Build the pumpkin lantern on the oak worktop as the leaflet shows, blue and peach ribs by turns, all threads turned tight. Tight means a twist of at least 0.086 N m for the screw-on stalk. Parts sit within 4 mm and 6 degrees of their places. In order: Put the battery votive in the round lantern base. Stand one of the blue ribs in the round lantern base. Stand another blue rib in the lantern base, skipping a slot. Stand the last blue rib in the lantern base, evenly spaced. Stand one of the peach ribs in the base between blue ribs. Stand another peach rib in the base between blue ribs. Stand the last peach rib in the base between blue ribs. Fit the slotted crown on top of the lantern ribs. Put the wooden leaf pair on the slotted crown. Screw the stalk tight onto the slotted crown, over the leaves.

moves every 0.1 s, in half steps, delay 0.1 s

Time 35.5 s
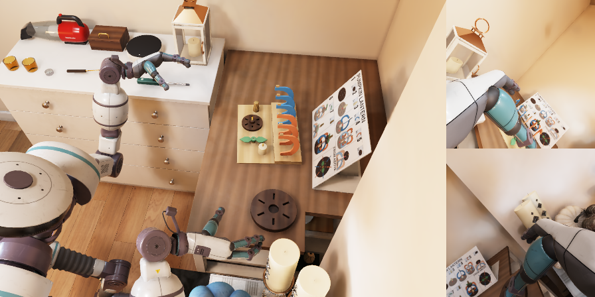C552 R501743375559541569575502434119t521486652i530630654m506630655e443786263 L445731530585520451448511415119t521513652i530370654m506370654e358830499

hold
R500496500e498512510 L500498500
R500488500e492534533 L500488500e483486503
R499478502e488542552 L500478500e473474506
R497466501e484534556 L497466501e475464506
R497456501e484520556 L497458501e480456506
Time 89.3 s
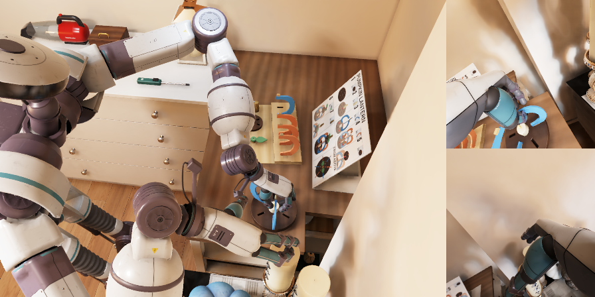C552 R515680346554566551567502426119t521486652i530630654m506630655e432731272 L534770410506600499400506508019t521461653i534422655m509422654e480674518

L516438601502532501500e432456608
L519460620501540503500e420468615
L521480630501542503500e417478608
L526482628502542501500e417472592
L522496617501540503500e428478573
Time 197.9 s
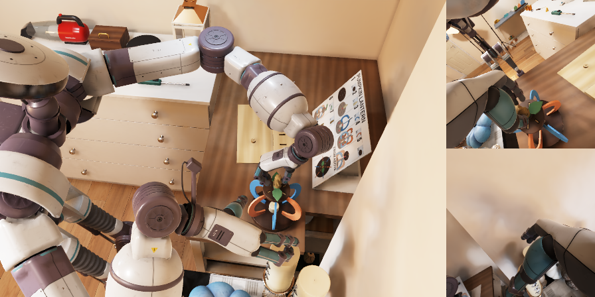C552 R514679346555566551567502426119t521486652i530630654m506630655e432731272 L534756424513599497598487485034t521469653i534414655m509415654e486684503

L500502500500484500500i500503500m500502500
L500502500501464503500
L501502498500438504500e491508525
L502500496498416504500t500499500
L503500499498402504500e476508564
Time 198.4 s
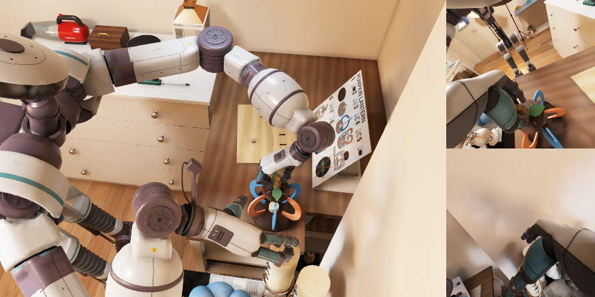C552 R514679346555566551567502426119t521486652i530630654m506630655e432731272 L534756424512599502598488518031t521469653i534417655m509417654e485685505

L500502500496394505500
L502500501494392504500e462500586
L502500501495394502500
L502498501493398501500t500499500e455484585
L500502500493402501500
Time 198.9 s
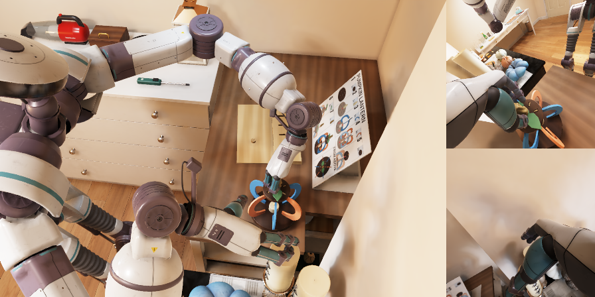C552 R514679346555566552567502426119t521486652i530630654m506630655e432731272 L534756424503600508541491591030t521468653i534417655m509417654e477685524

L502498501494412499500
L502498501495422498500e465464550
L499502502495428498500
L500498500495434498500e480456524
L498502499496438498500
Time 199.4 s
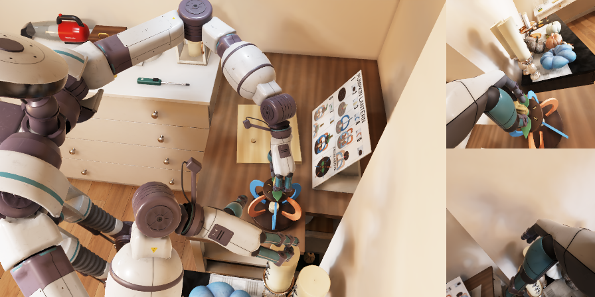C552 R514679346555566552567502426119t521486652i530630654m506630655e432731272 L534757424498600505468495595029t521467653i534417655m509417654e468678538

L500500500497442497500e487472514
L500500500497442497500e489512515
L499502502499438497500e493554515
L499504502499432497500e498582510
L503500503500428496500e501592498
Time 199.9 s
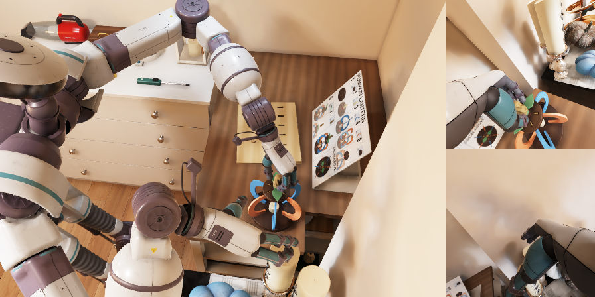C552 R514680346554566551567502426119t521486652i530630654m506630655e432731272 L534757424497600501422497563030t521467653i534417655m509417654e466677541

L503498503500420496500e512574479
L499500502500410496500
L498502499502402496500
L501502498503398497500t500499500i500502500m500501500e554516414
L501502498504398500500t500496500i500501500m500504500
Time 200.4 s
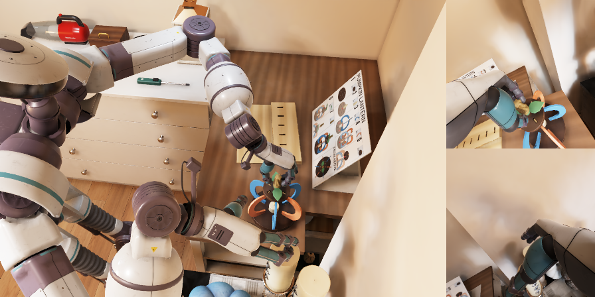C552 R514679346555566551567502426119t521486652i530630654m506630655e432731272 L534757424499600498401499488029t521467653i534417655m509417654e470694535

L501502498506402501500t500495500m500505500e549518404
L498502499506422501500m500505500e538504419
L498500499504448500500t500496500m500505500e528482442
L497500501504472502500t500501500m500505500
Lm500505500
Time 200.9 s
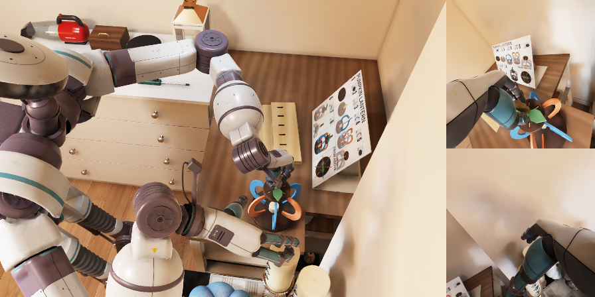C552 R514680346554566551567502426119t521486652i530630654m506630655e432731272 L534757424501600499431500427020t521462653i534418655m509424654e481695515

Lm500505500
Lm500505500
Lm500505500
L501502498500512500500t500495499i500503499m500502499
L501506498500528500500t501490498i499505499m500503498
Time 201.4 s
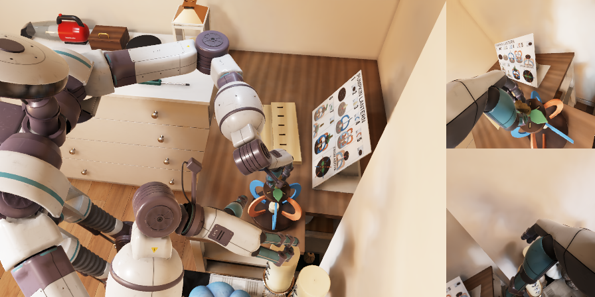C552 R514679346555566551567502426119t521486652i530630654m506630655e432731272 L534757424500600500432500427019t521464653i534418655m509431655e481695514

L500506500500548500500t501490498i499505499
L499504502498566499500t501490498i499505499m500503498
L499504502498576499500t501489497i499507498m499504498
L499506502498578499500t501487496i499508498m499505497
L498506499498572499500t501486495i499509497m499506497
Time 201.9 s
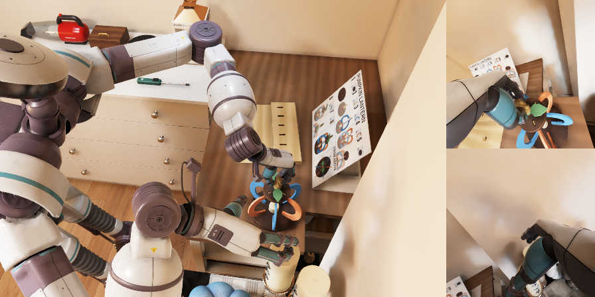C552 R514679346554566552567502426119t521486652i530630654m506630655e432731272 L534758424500600501404500471014t522460653i533420654m509431653e476693525

L498508499497564501500t502484495i499510497m500507497
L499508497497558501500t502483495i499511497
L498508499497556501500
L498510499499556502500
L498510499499556502500
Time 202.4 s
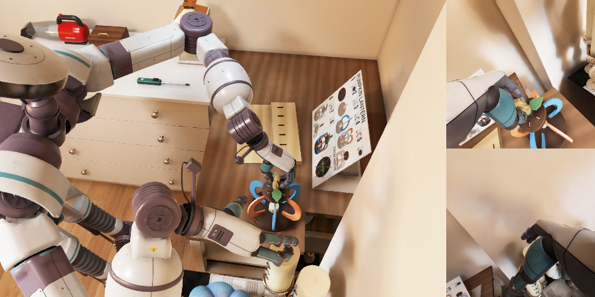C552 R514679346554566552567502426119t521486652i530630654m506630655e432731272 L534758425501600501404500527013t521459652i534420654m509432653e467692539

L496510498499556502500
L496510498499556502500
L496510498499556502500
L497512501498556504500
L497512501498556504500
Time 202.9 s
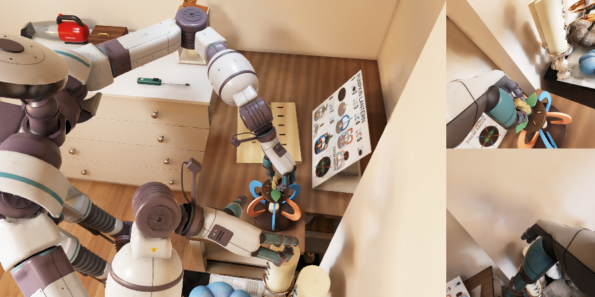C552 R514680346554566551567502426119t521486652i530630654m506630655e432731272 L535758424501600501429500571013t521459652i534420654m509432653e463690544

L496512500499554502500
L496510500499554502500
L496510498501556503500
L496512498501556503500
L496512498501556503500
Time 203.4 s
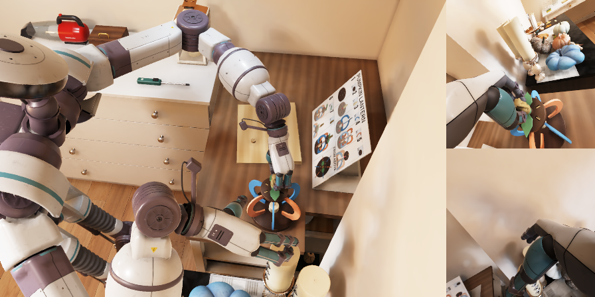C552 R514679346555566551567502426119t521486652i530630654m506630655e432731272 L535758424501600500472500596013t521459652i534420654m509432653e464692543

L497512501501556503500
L496512498501556503500
L496512500501556503500
L497512501501556503500
L497512501501556503500
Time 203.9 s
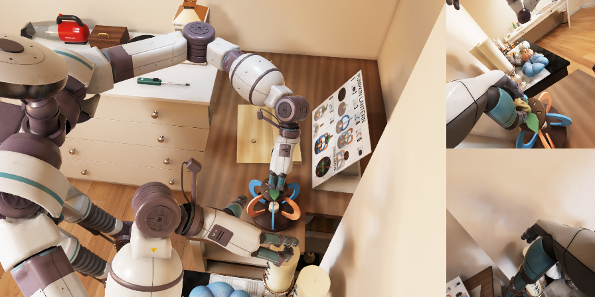C552 R514680346555566551567502426119t521486652i530630654m506630655e432731272 L535758424501600499522500598013t521459652i534420654m509432653e469699534

L497512501503556503500
L497512503504558502500i498512497m500505498
L497512503504558502500
L497512503504556502500
L498512504502556501500
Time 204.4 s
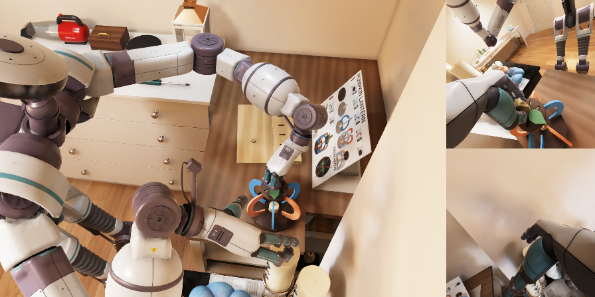C552 R514679346555566551567502426119t521486652i530630654m506630655e432731272 L534757424501600499567500574013t521459652i534420654m509432653e477701521

L498510504502556501500
L498510504504556502500
L497512503504556502500
L497512503504556502500
L498510504504552502500i498512496m499503499
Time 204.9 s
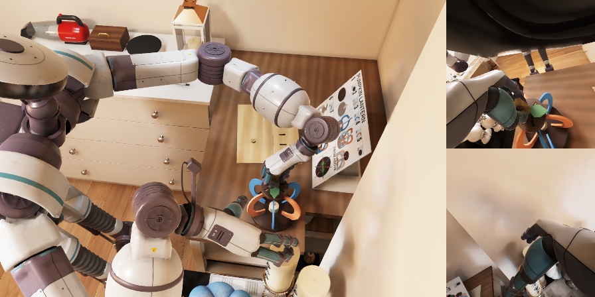C552 R514679346555566551567502426119t521486652i530630654m506630655e432731272 L534757424501600499595500533013t523460652i534420655m509433652e483701508

L498510504504546502500
L498510504502532501500
Lt499482494m500501500
hold
hold
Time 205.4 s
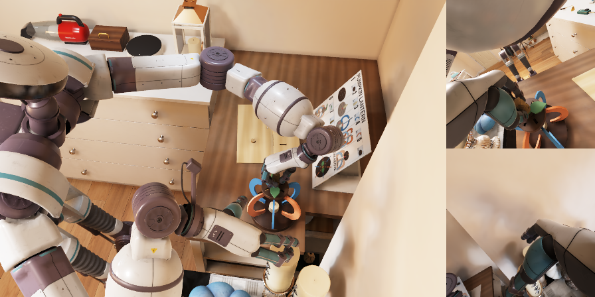C552 R514679346555566551567502426119t521486652i530630654m506630655e432731272 L534757424501600499600499506013t524460653i533419654m508434652e485700500

L502500501500500500500t497482494i499514496
hold
L499502502
hold
hold
hold
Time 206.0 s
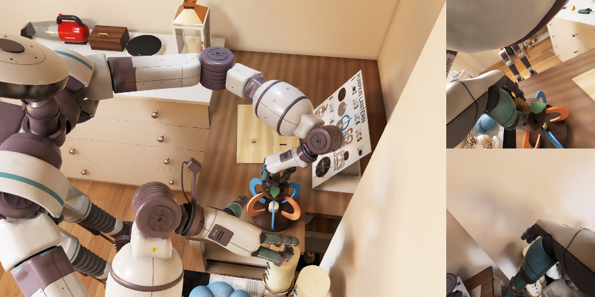C552 R514679346555566551567502426119t521486652i530630654m506630655e432731272 L534757424501600499600499506013t524460652i534419655m508434653e485700500

L500500500500500500500
Lt496483494m501500500
hold
hold
Lt497487496i498511497
Lt499496499i499504499
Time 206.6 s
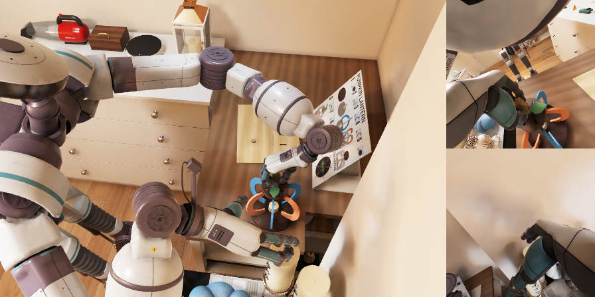C552 R514679346555566551567502426119t521486652i530630654m506630655e432731272 L535757424501600499600499507013t522459652i534419655m509433653e485700500

Lt501500500i500499500m499500500
Lt501501500m500499500
Lt501501500i500499500
Lt500501500m500498500
Lt500503500i500497500m500496500
Lt499507500i500494500m500489501
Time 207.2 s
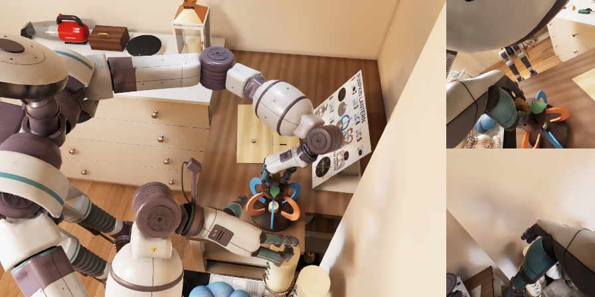C552 R514679346555566551567502426119t521486652i530630654m506630655e432731272 L535757424501600499600499507017t523462653i534417655m509432653e485700500

Lt499508500i500495500m500484501
Lt499505500i500498500
Lt499501501i500501500m500493501
Li500503500
hold
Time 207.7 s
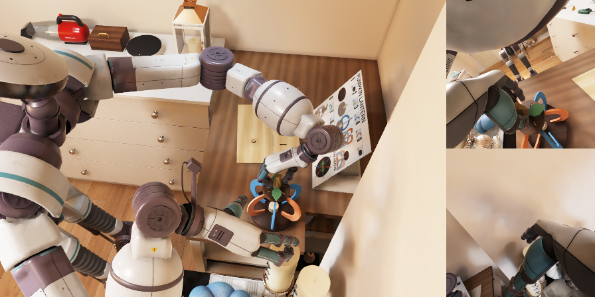C552 R514679346555566551567502426119t521486652i530630654m506630655e432731272 L534757424501600499600499506035t522470653i534412655m509416654e485700500

Lt500499500i500503500
hold
hold
L500478500502504501500t500503500i500497500m500497500e505466498
L498454504t500507500i500494500m500494500e506430505
L500426515501496494500t500509500i500492500m500492500e499400526
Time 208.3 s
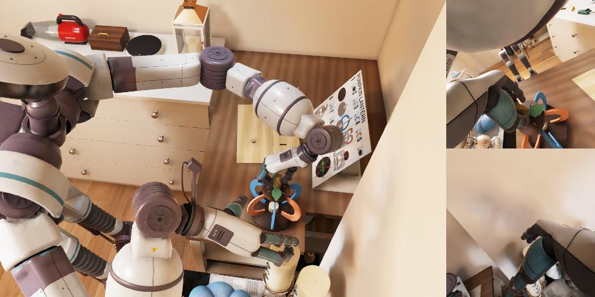C552 R514680346554566551567502426119t521486652i530630654m506630655e432731272 L534756424500600500600500505034t522469654i534415655m509415655e486698500

L501422533499488488500t500500499i500501500m500501500e488404552
L503432556497482481500t500500499i499500500m501500500e474430578
L505458572495478476500t500503500i500497500m500497500e464462596
L509470578494476473500t500508500i500491500m500491500e454476602
L510478577494476473500t500508500i500492500m500492500e450484598
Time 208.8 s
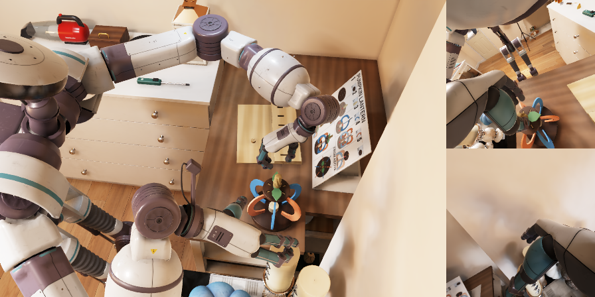C552 R514680346555566552567502426119t521486652i530630654m506630655e432731272 L535739434514599500598486517044t522474653i534410655m509410655e481678515

L507482573493478473500t500505500e446490596
L506486570493478473500e441494594
L506488570491478472500e439498589
L507486569490480474500
L505492557491484481500
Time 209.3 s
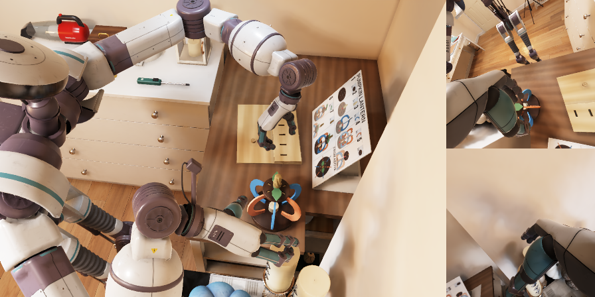C552 R514679346555566552567502426119t521486652i530630654m506630655e432731272 L539734454539592499585464538060t521482653i534402655m509402655e466675540

L504494539493490486500
L503496517
L501500503
hold
hold
